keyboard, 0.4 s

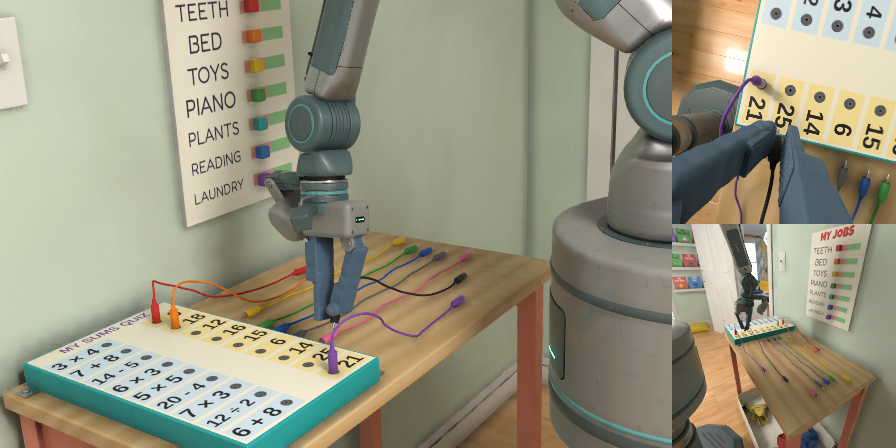R -35 446 1093, -3 98 -19, -76 10 64, 10. Base. Camera 535, -2 29 96, 100 5 0

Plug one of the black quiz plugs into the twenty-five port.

> a9 f1 s13 i6 l4 x10
